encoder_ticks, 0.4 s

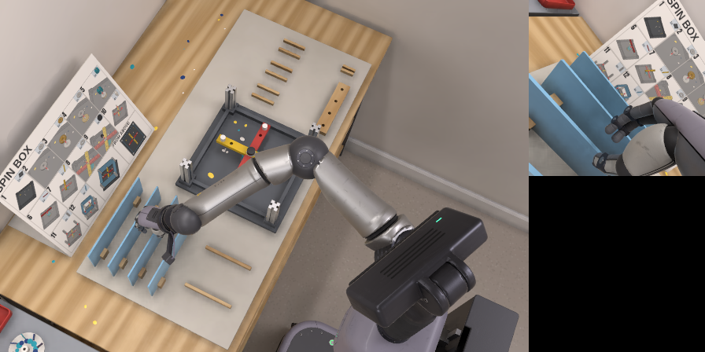R joints 104 23 55 84 -113 -47 77, 615 -43 127, 0 0 -100, 100 -1 0, 23, tips 13 22 105, 20 57 105, 6 57 105, -9 34 56. Torso joints 802. Base. Camera 229 346 1608, 13 -40 -91, -90 -43 6
3235,2311,2679,3000,763,1508,2923,23,13,22,105,20,57,105,6,57,105,-9,34,56,802,0,0,2048

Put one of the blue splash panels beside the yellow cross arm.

3181,2306,2679,2977,712,1536,2946,23,13,22,105,20,57,106,6,57,105,-9,34,56,802,0,0,2048
